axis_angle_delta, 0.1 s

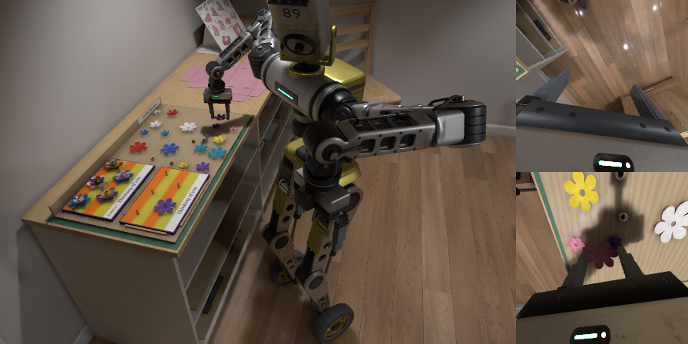R 111 -500 74, 0 0 -100, 78 -62 0, 55. L 323 429 349, 0 0 -100, 0 100 0, 110. Base. Camera 690 855 949, -37 -68 -63, -86 51 -4

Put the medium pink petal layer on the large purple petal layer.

right position: 4.0 3.6 0.0; rotation: 0.04 -0.08 -1.00 1.1; gripper: 5.5
left position: 0.0 0.0 0.0
base: 0.0 0.0 0.0
